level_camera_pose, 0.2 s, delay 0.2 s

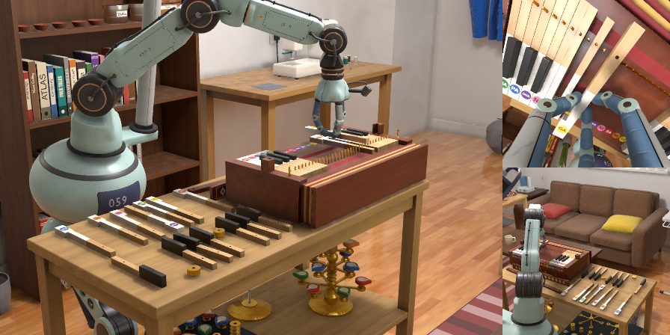R 218 457 1783, 3 100 6, -67 6 -74, 17, tips 0 -15 148, 13 10 146, -14 9 146. Base. Camera 602, 0 30 95, 100 1 0
R555614696503600506433506426017t500500500i500500500m500500500 B500500500

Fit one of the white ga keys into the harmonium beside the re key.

R554617696504599509435510425002t500520490i500487497m500487497
